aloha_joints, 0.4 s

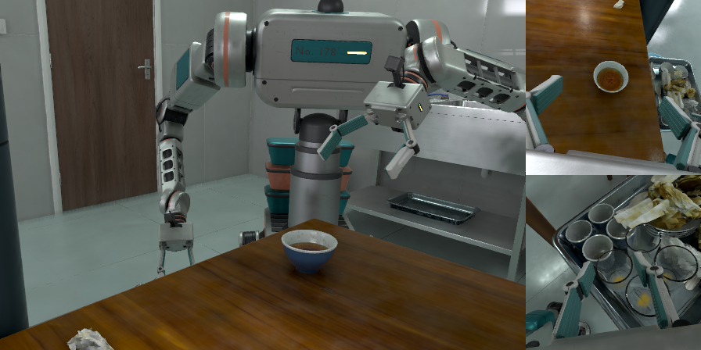R joints -44 32 -4 103 -130 -5 -24, 271 -394 492, 76 16 -64, 20 -98 0, 64. L joints 81 30 -71 111 -142 73 6, 619 -22 922, 44 -58 -68, -80 -60 0, 144. Torso joints 207. Camera 1373 -193 1093, -97 2 -25, 1 100 3
[1.412, 0.517, -1.237, 1.934, -2.471, 1.266, 0.110, 1.00, -0.774, 0.563, -0.071, 1.805, -2.273, -0.091, -0.427, 0.44, 0.207]

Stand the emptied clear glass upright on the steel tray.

[1.412, 0.517, -1.238, 1.934, -2.471, 1.266, 0.110, 1.00, -0.880, 0.554, 0.010, 1.920, -2.273, -0.048, -0.452, 0.44, 0.207]
